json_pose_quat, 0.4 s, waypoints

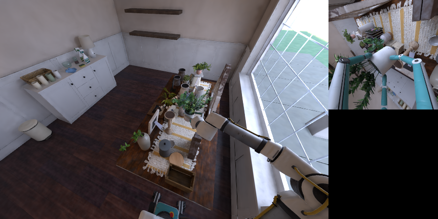R 657 -24 1218, 76 27 -59, -57 71 -41, 72, tips 0 -46 203, 26 15 199, -43 30 203. Base. Camera 94 10 1863, 65 20 -73, 29 -96 -1
{"arm": {"position": [0.657, -0.024, 1.218], "rotation": [0.452, -0.375, 0.808, -0.041], "gripper": 0.072, "thumb": [0.000, -0.046, 0.203], "index": [0.026, 0.015, 0.199], "middle": [-0.043, 0.030, 0.203]}, "base": [0.000, 0.000, 0.000]}

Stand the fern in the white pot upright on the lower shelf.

{"arm": {"position": [0.657, -0.024, 1.219], "rotation": [0.453, -0.375, 0.808, -0.042], "gripper": 0.057, "thumb": [0.000, -0.035, 0.202], "index": [0.025, 0.014, 0.199], "middle": [-0.032, 0.015, 0.202]}, "base": [-0.011, 0.121, -0.024]}
